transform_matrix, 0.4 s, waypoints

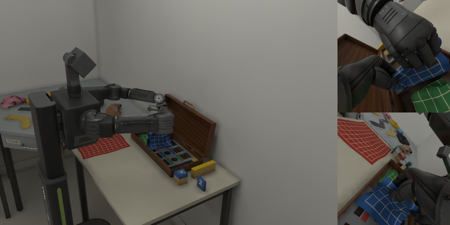R 499 -5 108, 0 0 -100, 0 100 0, 2, tips 13 35 103, 18 50 105, 4 49 105, -11 45 102, -23 46 92. L 589 -5 108, 0 0 -100, 0 100 0, 1, tips 14 -34 103, 18 -48 105, 4 -46 105, -10 -42 103, -23 -43 92. Base. Camera -360 -1468 1048, 50 76 -42, 84 -54 2
right matrix: -1.000 -0.001 -0.001 0.499 -0.001 1.000 0.000 -0.005 0.001 0.000 -1.000 0.108; gripper: 0.002; thumb: 0.013 0.035 0.103; index: 0.018 0.050 0.105; middle: 0.004 0.049 0.105; ring: -0.011 0.045 0.102; little: -0.023 0.046 0.092
left matrix: -1.000 -0.002 0.002 0.589 -0.002 1.000 -0.002 -0.005 -0.002 -0.002 -1.000 0.108; gripper: 0.001; thumb: 0.014 -0.034 0.103; index: 0.018 -0.048 0.105; middle: 0.004 -0.046 0.105; ring: -0.010 -0.042 0.103; little: -0.023 -0.043 0.092
base: 0.000 0.000 0.000

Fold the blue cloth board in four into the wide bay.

right matrix: -1.000 -0.001 0.007 0.500 -0.001 1.000 -0.009 0.020 -0.007 -0.009 -1.000 0.093; gripper: 0.000; thumb: 0.014 0.047 0.098; index: 0.017 0.042 0.102; middle: 0.004 0.045 0.103
left matrix: -1.000 -0.002 0.001 0.589 -0.002 1.000 -0.005 0.021 -0.001 -0.005 -1.000 0.093; gripper: 0.000; thumb: 0.015 -0.047 0.098; index: 0.017 -0.039 0.102; middle: 0.004 -0.042 0.103; ring: -0.010 -0.042 0.102
